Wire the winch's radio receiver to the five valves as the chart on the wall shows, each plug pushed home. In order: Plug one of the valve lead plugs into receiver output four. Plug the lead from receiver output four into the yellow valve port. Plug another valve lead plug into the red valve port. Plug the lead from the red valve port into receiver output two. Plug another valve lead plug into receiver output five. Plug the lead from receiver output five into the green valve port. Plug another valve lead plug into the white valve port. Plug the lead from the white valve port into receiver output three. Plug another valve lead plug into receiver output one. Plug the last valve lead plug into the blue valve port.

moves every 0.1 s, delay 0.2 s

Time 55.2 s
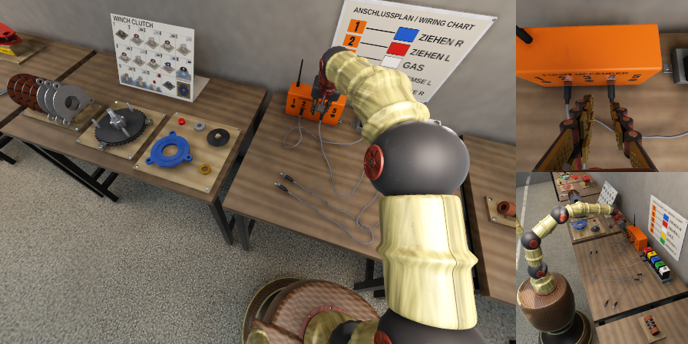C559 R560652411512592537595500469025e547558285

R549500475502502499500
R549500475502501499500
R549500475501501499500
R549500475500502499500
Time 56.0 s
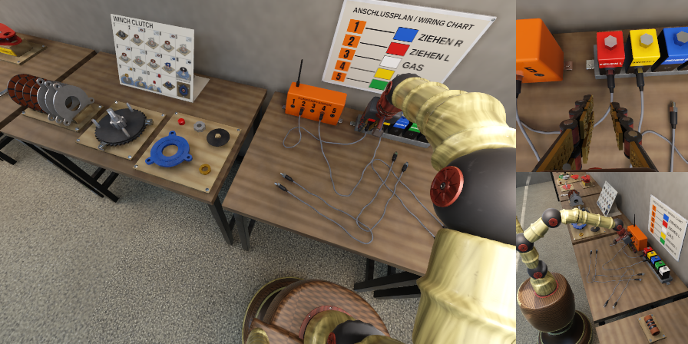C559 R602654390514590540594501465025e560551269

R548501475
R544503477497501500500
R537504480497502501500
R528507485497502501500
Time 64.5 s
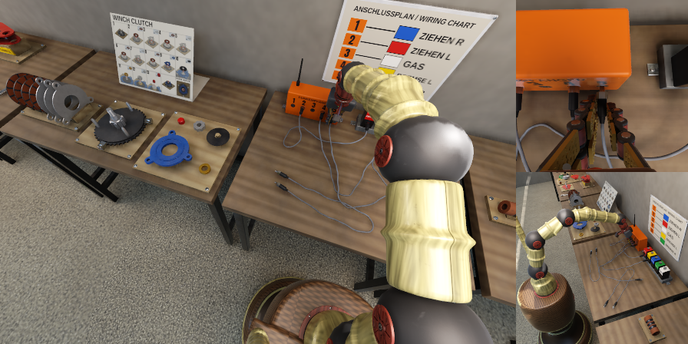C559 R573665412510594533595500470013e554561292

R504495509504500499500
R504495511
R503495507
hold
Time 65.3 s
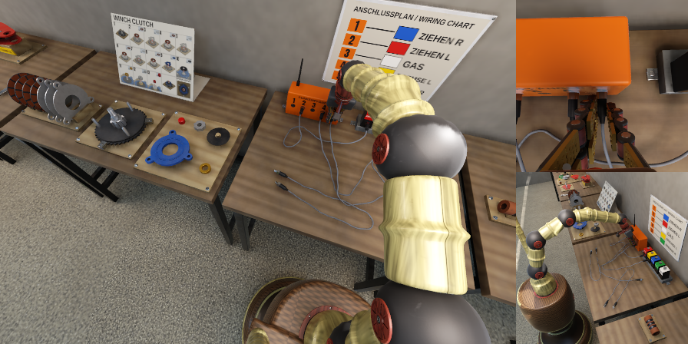C559 R574665415511593534595500469013e555563294

R500498499501500500512
R500498498500500500500
hold
hold
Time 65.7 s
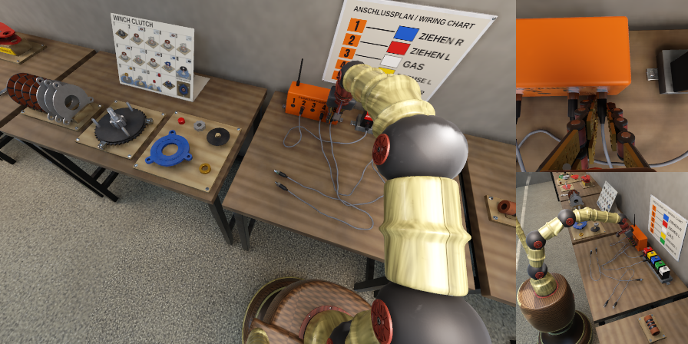C559 R574665415511593534595500469013e554562293

hold
hold
hold
R500493497
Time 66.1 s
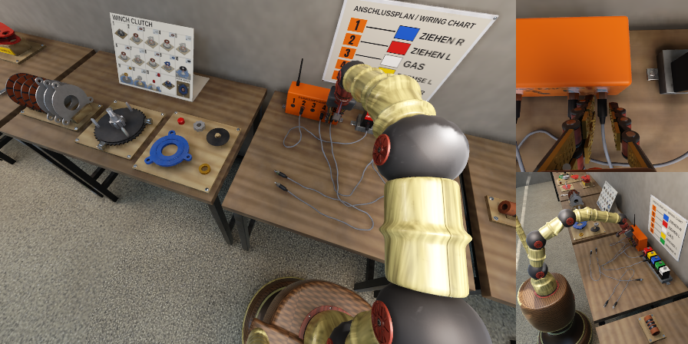C559 R574665414511593534595500469024e554562292

R500487495
R500478490501500500500
R503472485
R512472479502501499500
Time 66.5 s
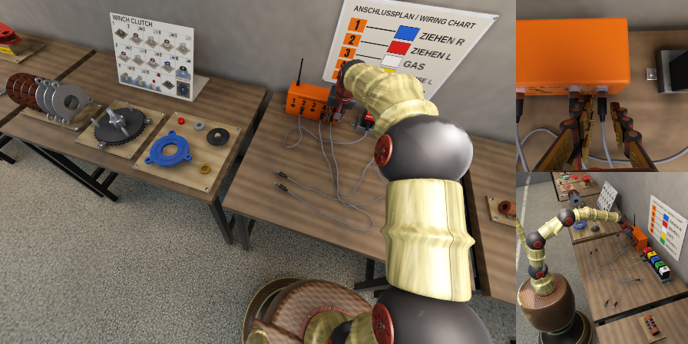C559 R574663413511593534595500469025e554561291

R523478474503502499500
R534488470503502499500
R542494469503502499500
R546499468503503499500
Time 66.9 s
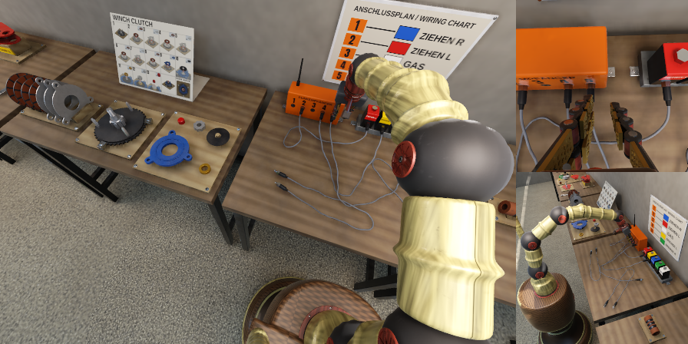C559 R579652405513592537595500468025e555553281

R546500468502503499500
R546501468501502499500
R546500468501502500500
R546501467500503500500
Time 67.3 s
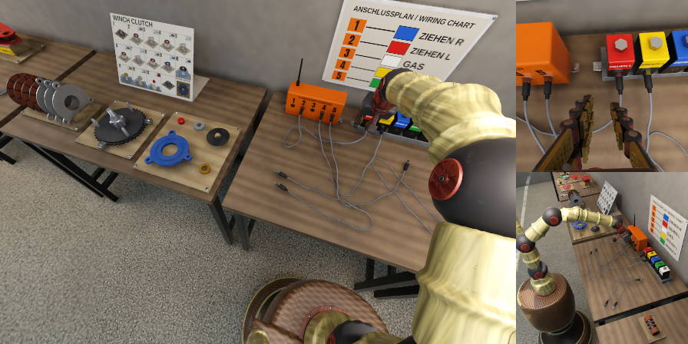C559 R598652392515590541593500464025e559549270

R547500468499503500500
R546501468498503500500
R546501469497503500500
R542502471497502501500
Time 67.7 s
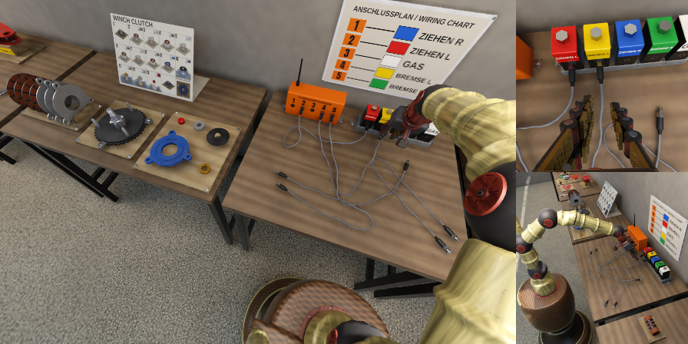C559 R617653379516590541592501461025e564547263

R536504475496502501500
R528507480496503501500
R519510486496503501500
R509510492497502501500
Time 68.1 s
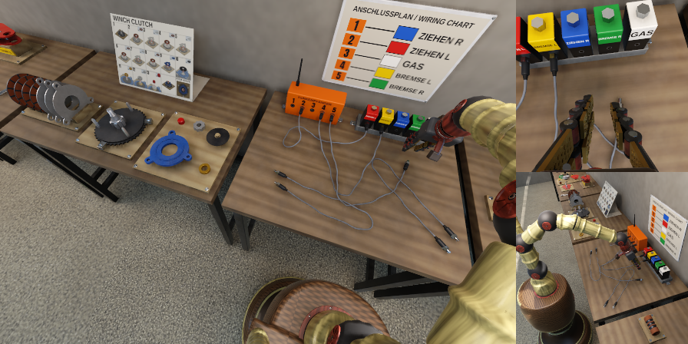C559 R635654367516592537591501459025e570547261

R502507497498501500500
R499503499
hold
R500498499500500500500
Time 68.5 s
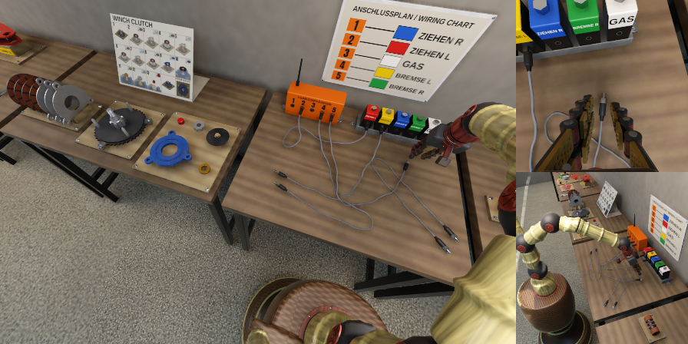C559 R641659363515594532590501456025e574549263

R500498499
R500499499
R499502499500502500500
R499507498500504500500
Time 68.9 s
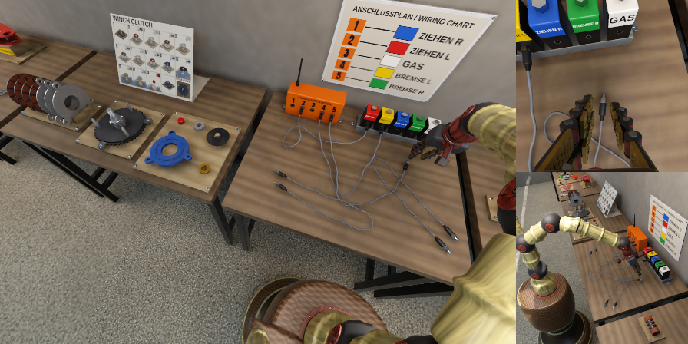C559 R641659363515594532590501456025e574549263

R498515497500507500500
R498522497500509500500
R498526497500507500500
R498524498
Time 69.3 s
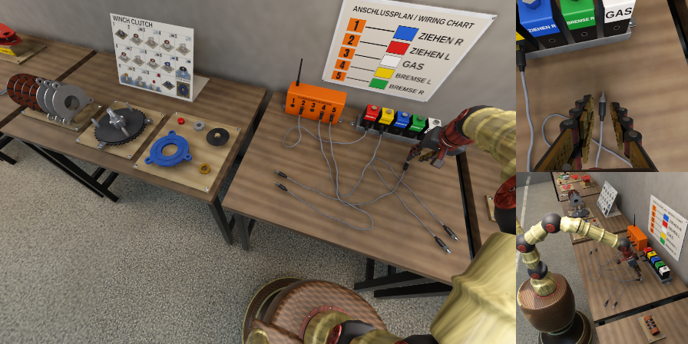C559 R640663362517594531587501451025e574550264

R498519498500501500500
R499513498
R499508499
R500504499
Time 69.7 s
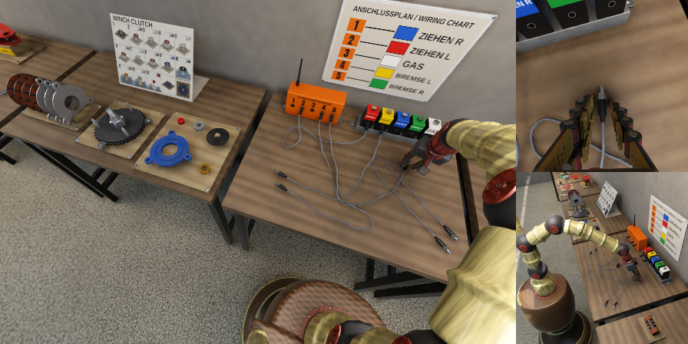C559 R640674361519594529583500445025e575553267

R500501499
R500501499
hold
R500501499500500500475
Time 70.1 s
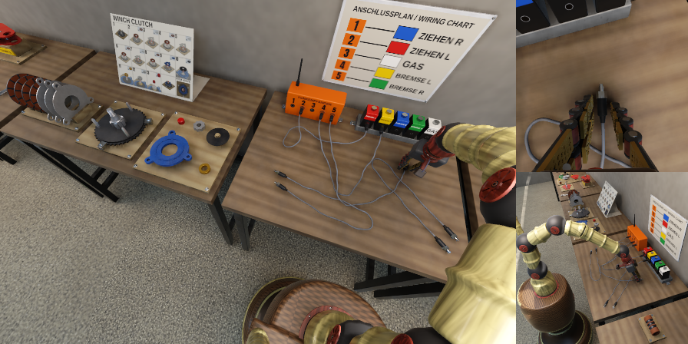C559 R640677362519594529583501445025e576554268

hold
hold
hold
hold
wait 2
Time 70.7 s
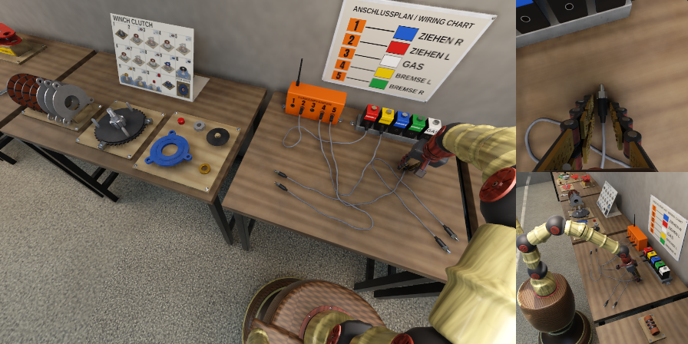C559 R640677362518594529583501445022e576554268

hold
hold
hold
hold
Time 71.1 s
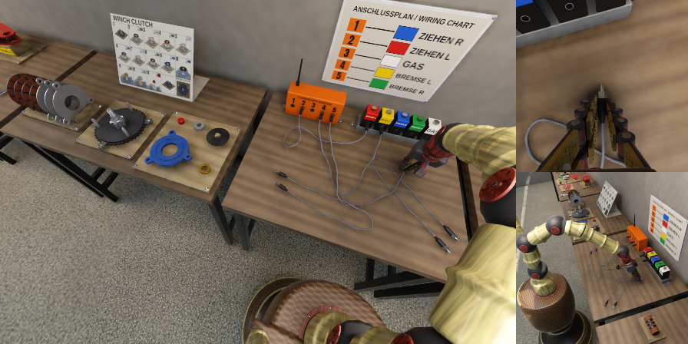C559 R640677362518594529583501445013e576554268

hold
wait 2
R500495499
R500489499
R500476500502498498500
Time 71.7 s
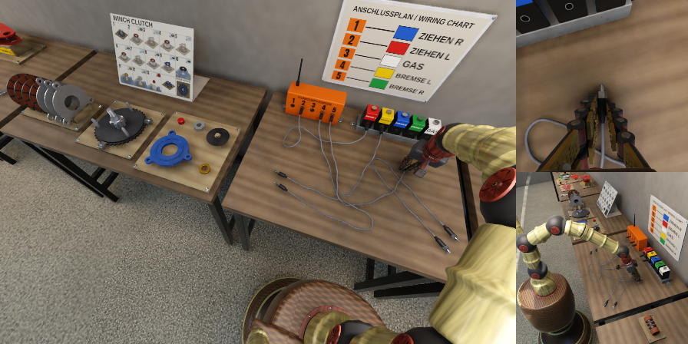C559 R640677362519594529583501445013e576554268

R500467500504496497500
R501461504505493497500
R504463511504491498500
R507472521502490499500
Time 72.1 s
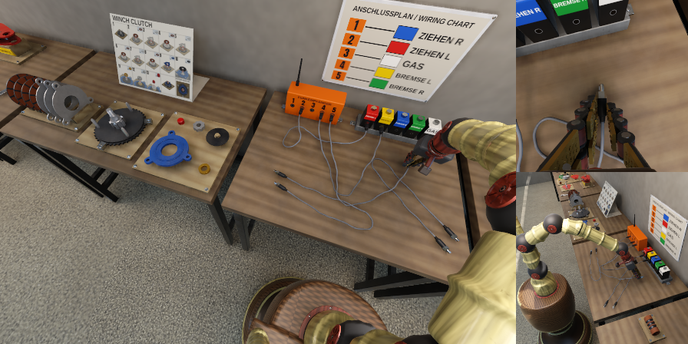C559 R640668362520592532585500447013e573551264

R510484527500490501500
R511498531497491502500
R511506531496492502500
R508513524496494501500
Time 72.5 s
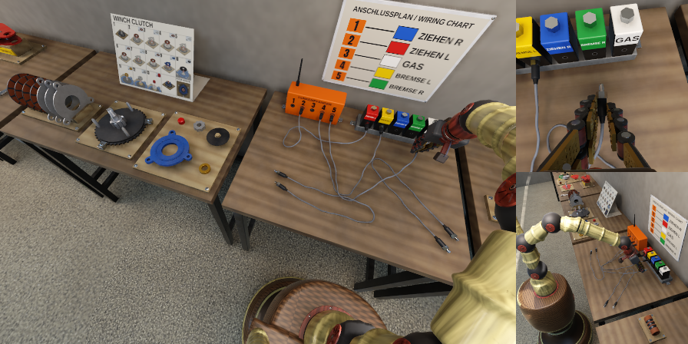C559 R643657370516591538592501460013e575550266

R504515514498496500500
R501512505499498500500
R500507501
R500503500
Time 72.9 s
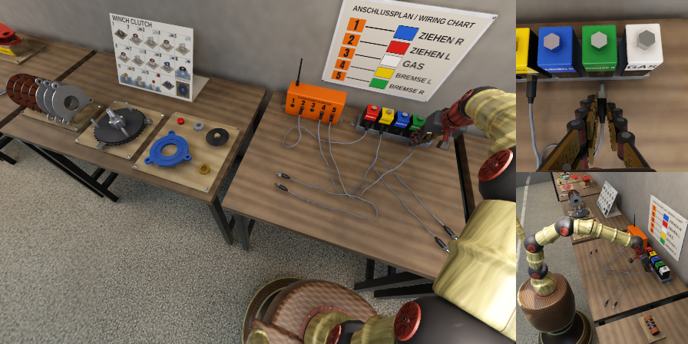C559 R646663380510594533595501469013e582557277

hold
hold
hold
hold
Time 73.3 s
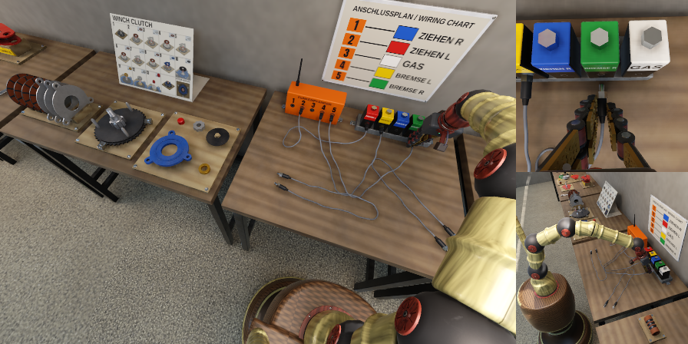C559 R646665381510594533595501469013e583559278

hold
R498498499
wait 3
R501498502502501500500
R502498505
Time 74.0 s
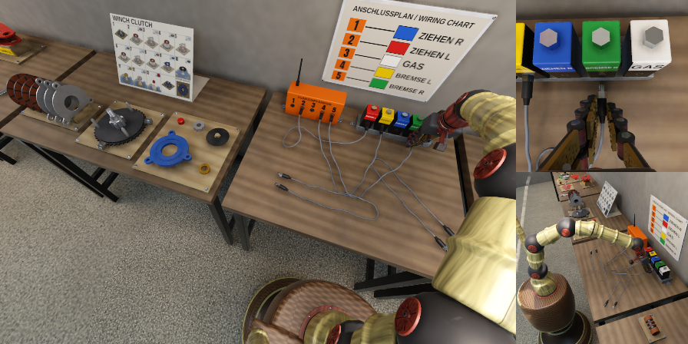C559 R646665381510594533595501469013e583559278

R502498506501501499500
R502499506501500499500
R502499506
R502498505
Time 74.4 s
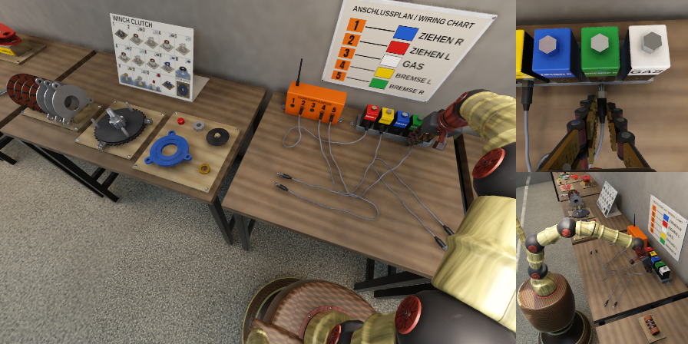C559 R647665383511593534595501468013e583560279

R502497505
R502497506
R502497508502500499500
R502496508503500499500
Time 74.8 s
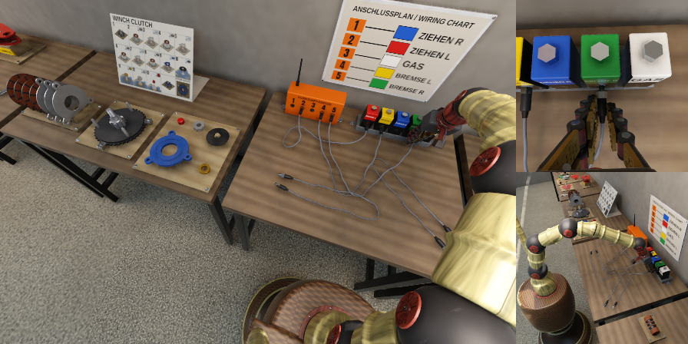C559 R648665386511593535595501468013e584561281

R503495509504500499500
R504495511
R503495509
hold
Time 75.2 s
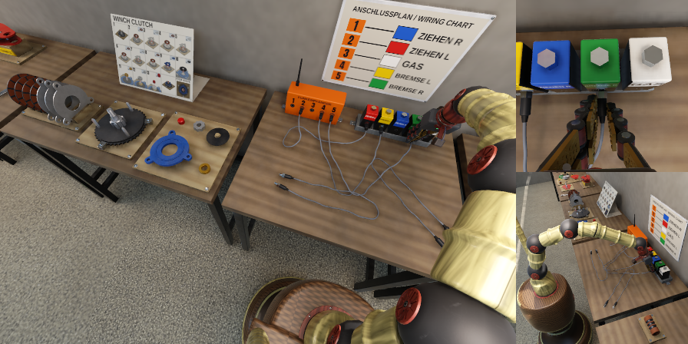C559 R649665388511593535595501468013e585562283

hold
R500497503502500499500
R499498499500500500512
R499499498
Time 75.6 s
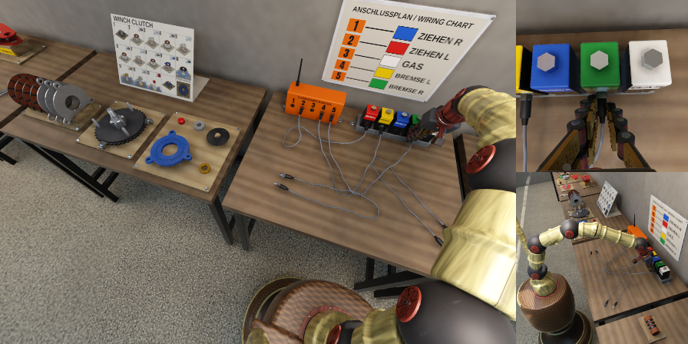C559 R649665389511593535595501468012e586562284

hold
hold
hold
hold
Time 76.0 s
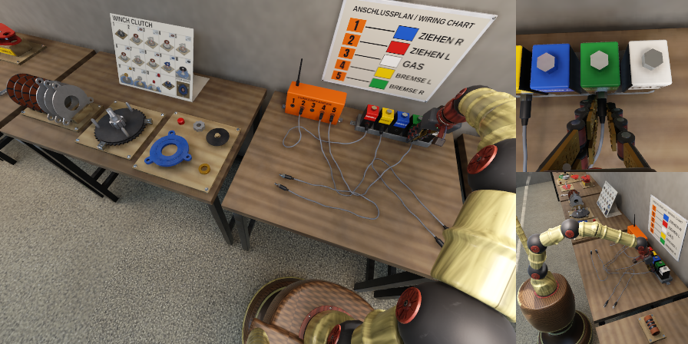C559 R648665388511593535595501468013e585562282

hold
hold
R499497499
R499493498
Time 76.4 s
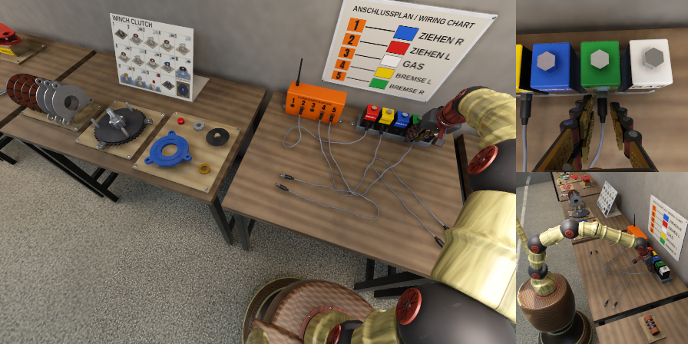C559 R648666387511593535595501468025e585562282

R498488495
R498483492500502500500
R498480490500504500500
R498480487501508500500
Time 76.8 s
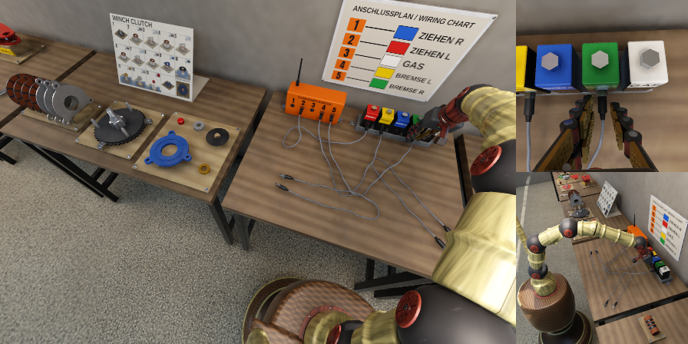C559 R648662386511593535595501468025e584560280

R498481485502513499500
R499485481501517499500
R500488479501519499500
R501491478501519499500
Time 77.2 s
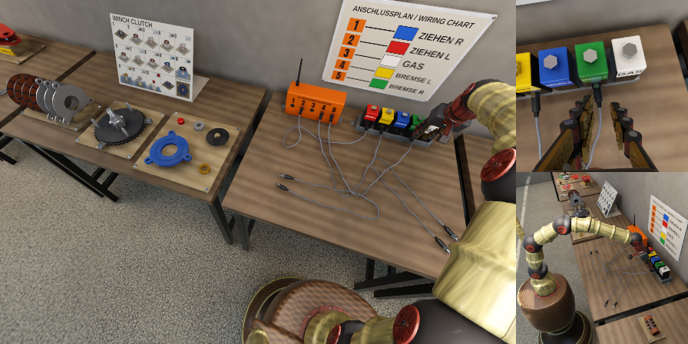C559 R647655381517592535589501454025e580555275

R502493477501519499500
R502495476501519499500
R502498476501519499500
R502498477501519499500
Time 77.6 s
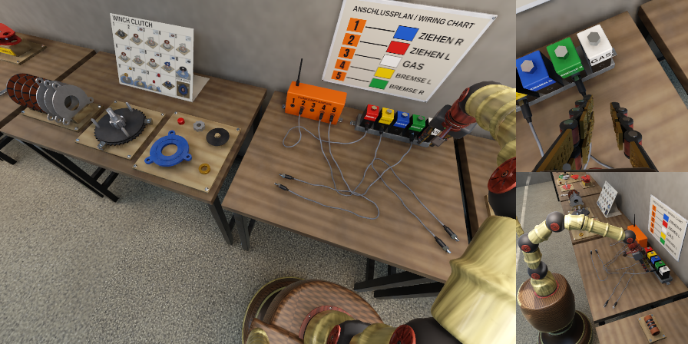C559 R648652371528591530572501430025e575550269

R502498476500519499500
R502499476500519499500
R502500476500520500500
R502499476500520500500
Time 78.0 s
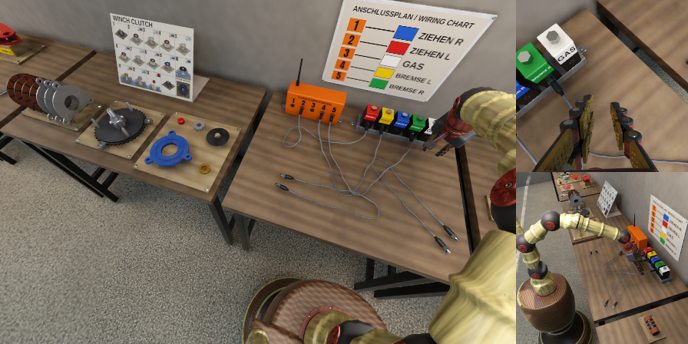C559 R649651361537590522549501413025e571548265

R503500475500519499500
R503500475500519499500
R502499476499519500500
R502500476499519501500
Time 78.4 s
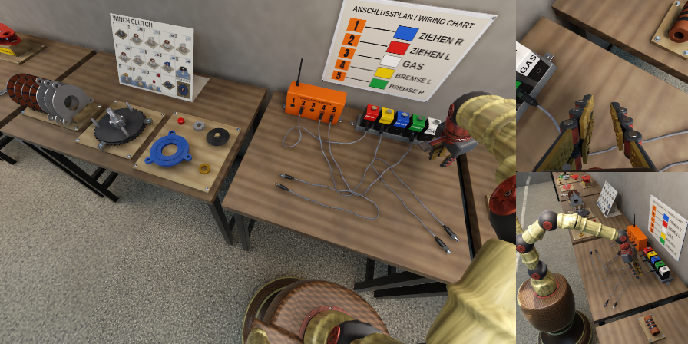C559 R650652351543590510522501402025e569547262

R502500476499519501500
R502500475500519501500
R501499476500519502500
R501499476500519503500
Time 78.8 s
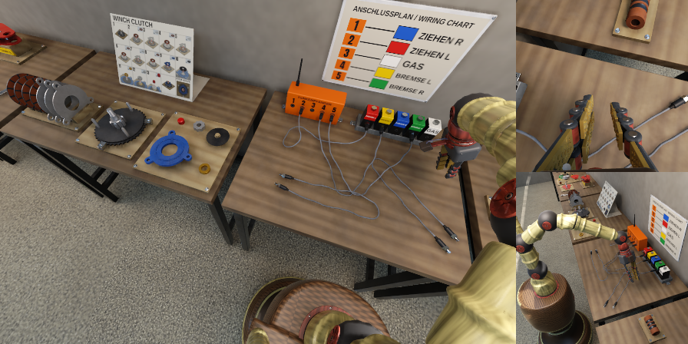C559 R651652341543590497493500400025e569547261

R502499476500519503500
R502500476500519502500
R502500476501519502500
R501500476501519502500
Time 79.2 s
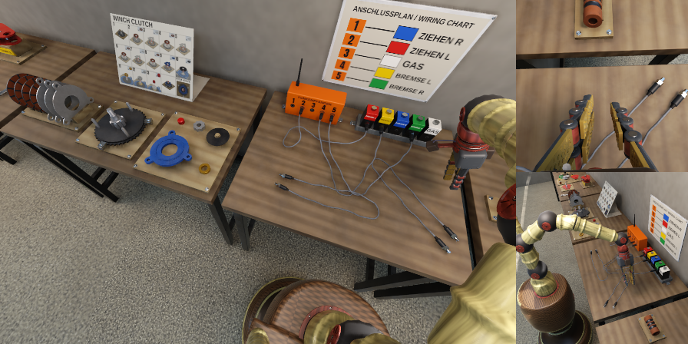C559 R652653331537592486465500406025e570547261

R501499476500519502500
R501500476500519502500
R502500476501519502500
R502500476501519501500
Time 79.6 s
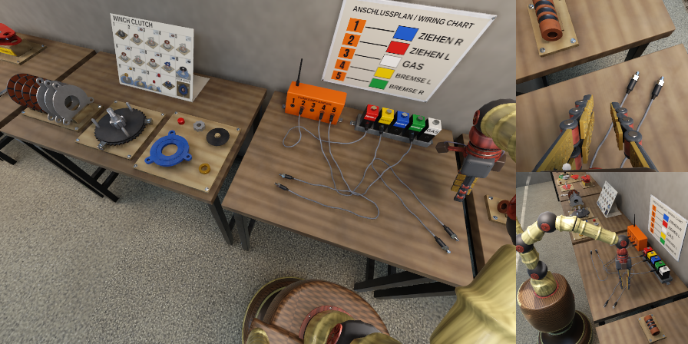C559 R653653321529593477440500420025e572547260

R501500476501519501500
R501502477500519501500
R501503477500519500500
R501506480500518500500
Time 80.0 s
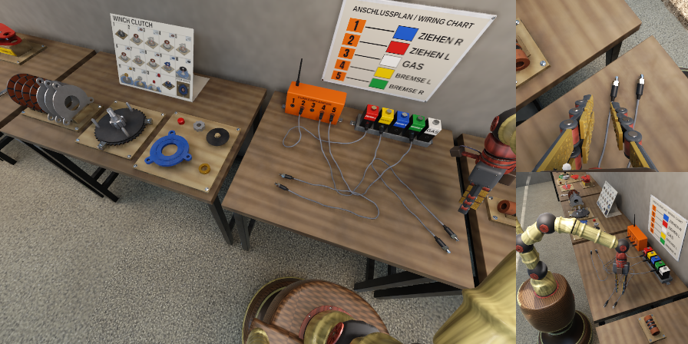C559 R654654311520594472419499441025e575547258

R500508482499517500500
R500509489499512500500
R500508496500507500500
R499504499500504500500
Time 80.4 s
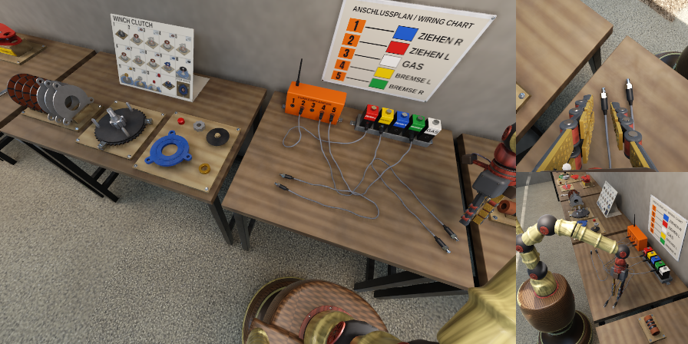C559 R654657303512594467407499464025e578548257

hold
hold
hold
R499498500
hold
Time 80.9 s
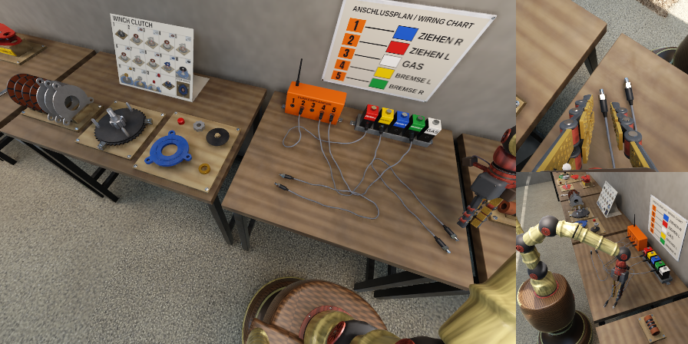C559 R654659302510594466405499469025e579549258

R499498501
hold
hold
hold
R498502499500498500500
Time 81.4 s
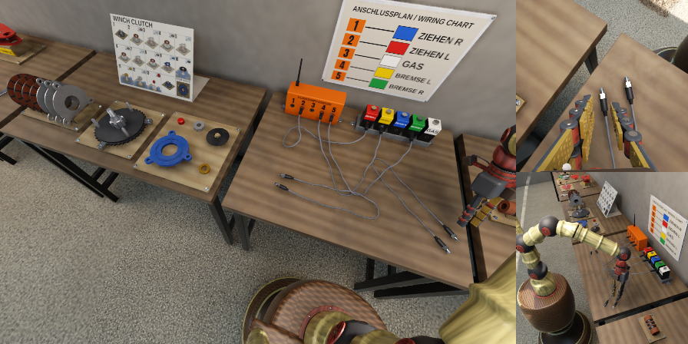C559 R654659303510594466405499469025e579549258

R498507499500496500500
R498515498500495500500
R498521498501494500500
R497525498501495500500
R497524499500497500500
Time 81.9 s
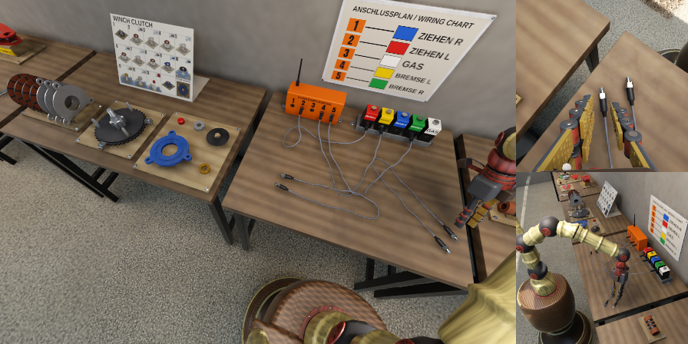C559 R654663302511594467407499464025e579550259

R498519500
R499514500
R499508499
R499505499
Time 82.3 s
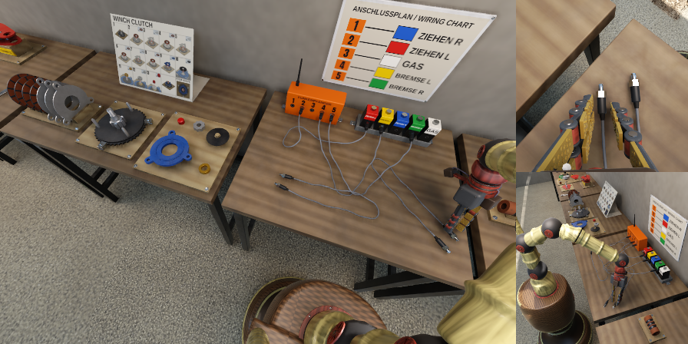C559 R653674302513594467409498460025e581553261

hold
R499501499
R499501499500500500475
hold
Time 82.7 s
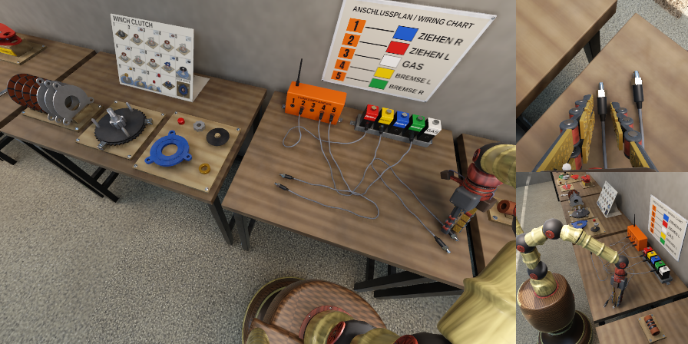C559 R653676302513594468409499460025e582554262

hold
hold
hold
hold
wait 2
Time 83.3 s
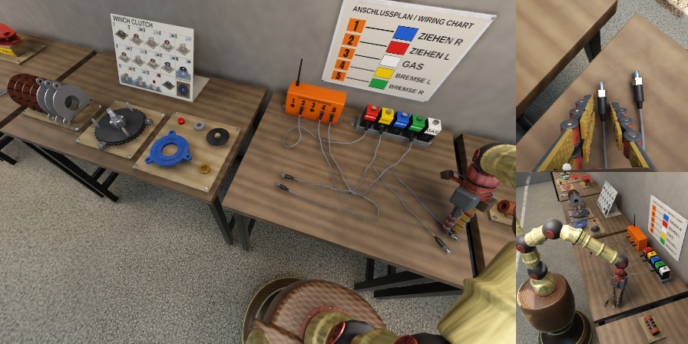C559 R653676302514594468409499460021e582554261

hold
hold
hold
hold
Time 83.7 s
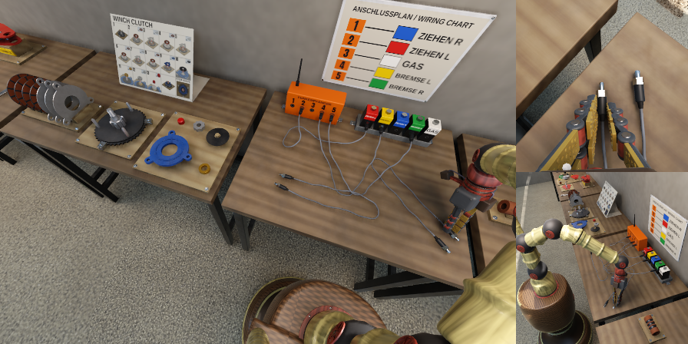C559 R653677302514594468409499460013e581554261

hold
hold
R498495499
R498490498500499500500
R499482499500495500500
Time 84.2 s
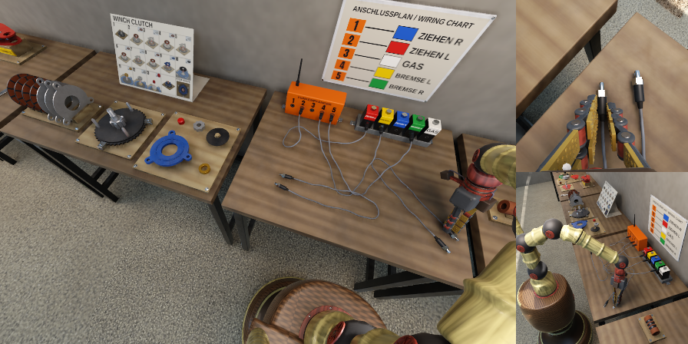C559 R653677302513594468409499460012e582554261

R500477500500491500500
R500476502500487500500
R499477503500483500500
R500478507499482499500
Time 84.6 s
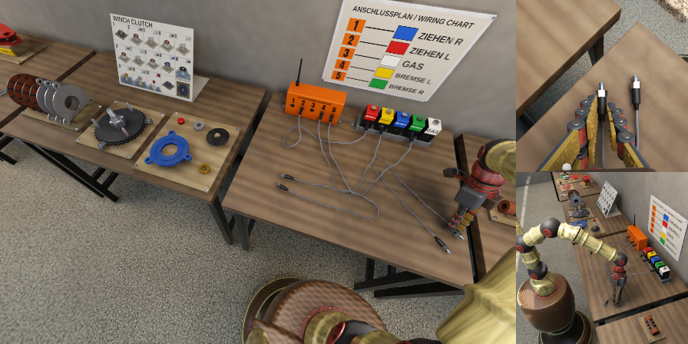C559 R653670302515594469412499453012e579551259

R500479510499481499500
R501482515499481499500
R501485517499481499500
R501489519499481498500
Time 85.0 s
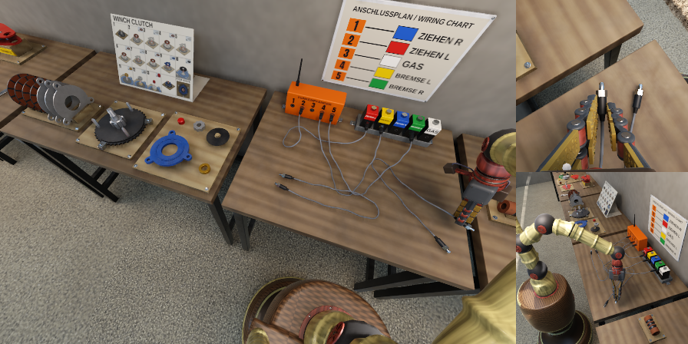C559 R654662305524594474427499431012e574547255

R501492520499481497500
R501494521499481497500
R500496521499482498500
R501497521500482498500
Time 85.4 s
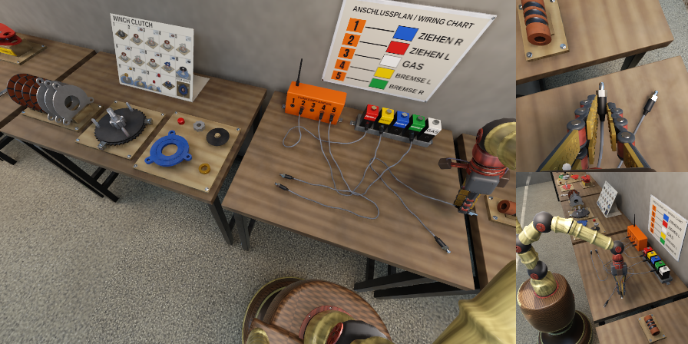C559 R654657314533592480450499413012e571546255

R501498522500481497500
R501498521500481497500
R501498521500481498500
R501498522501481499500
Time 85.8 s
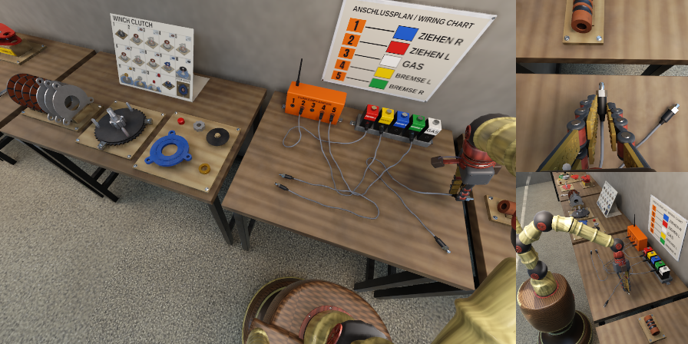C559 R655656324541591489476499403012e569546256

R501498522501481499500
R501498522501481500500
R501498522501481500500
R501498521500481500500
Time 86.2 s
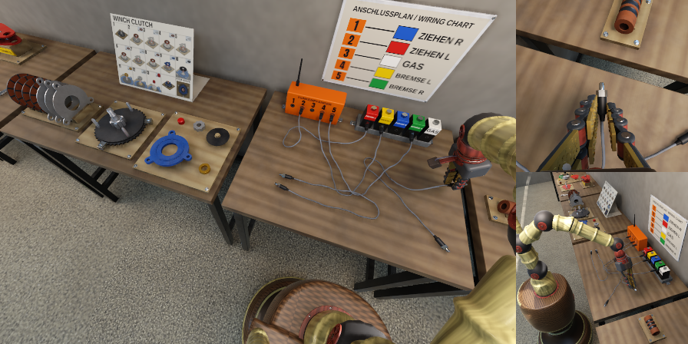C559 R656656333544590502505499400012e569545257

R501499521500481501500
R501498521500481501500
R501498521500481501500
R500498521500481501500
